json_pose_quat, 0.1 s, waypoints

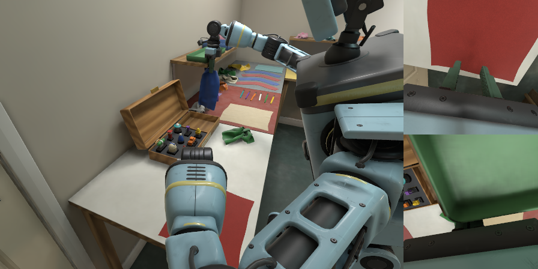R 596 -460 1073, 2 1 -100, -1 -100 -1, 2. L 364 272 862, 0 0 -100, -100 0 0, 38. Base. Camera 228 594 1374, 31 -78 -55, -92 -38 3
{"right": {"position": [0.596, -0.460, 1.073], "rotation": [0.005, -1.000, 0.003, -0.011], "gripper": 0.002}, "left": {"position": [0.364, 0.272, 0.862], "rotation": [0.002, -0.708, 0.706, 0.000], "gripper": 0.038}, "base": [0.000, 0.000, 0.000]}

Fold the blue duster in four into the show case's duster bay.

{"right": {"position": [0.569, -0.459, 1.073], "rotation": [0.003, -1.000, 0.004, -0.015], "gripper": 0.000}, "left": {"position": [0.365, 0.272, 0.861], "rotation": [0.001, -0.707, 0.707, 0.000]}}
